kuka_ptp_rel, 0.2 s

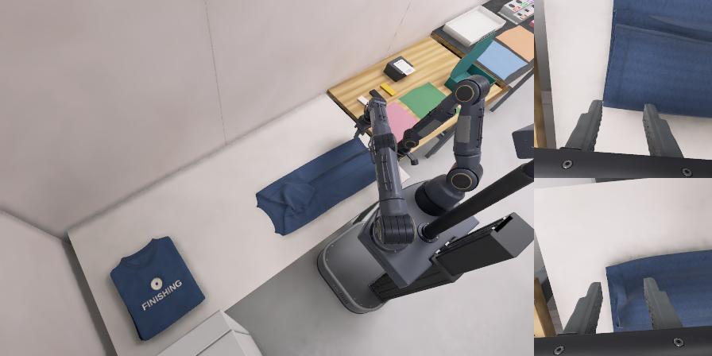R joints -10 40 -14 133 -37 10 35, 321 -179 55, 0 9 -100, 1 100 9, 43. L joints -35 94 8 27 -29 77 46, 544 -185 55, 0 9 -100, 1 100 9, 42. Torso joints 573. Base. Camera 73 816 1355, 36 -30 -88, -57 -82 4

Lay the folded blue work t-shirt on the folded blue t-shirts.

R: PTP_REL {A1 -1.09, A2 4.39, A3 -2.04, A4 -0.94, A5 -0.32, A6 -3.79, A7 0.89}
L: PTP_REL {A1 0.24, A2 2.18, A3 -0.26, A4 -1.26, A5 -0.01, A6 -1.04, A7 -0.08}
